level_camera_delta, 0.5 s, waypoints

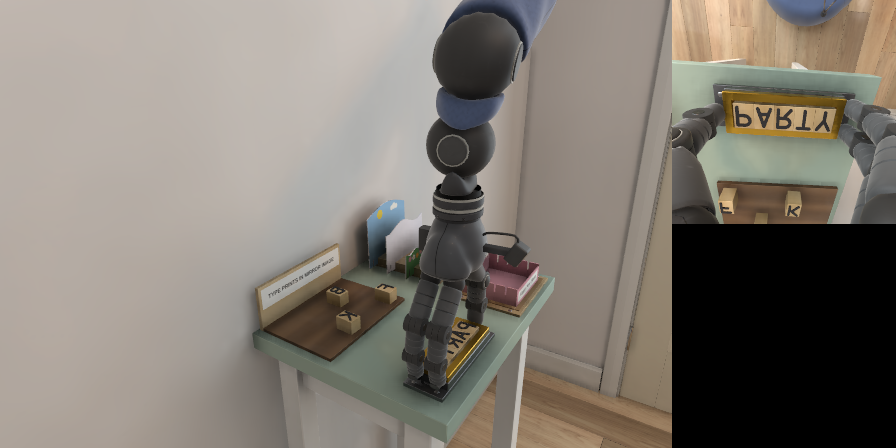R 137 380 540, 0 100 0, -62 0 -79, 128, tips 0 -76 177, 15 74 178, -15 74 178. Camera 409, -2 36 93, 100 5 0

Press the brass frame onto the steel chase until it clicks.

R501496500500500500504t500497500i500503500m500503500
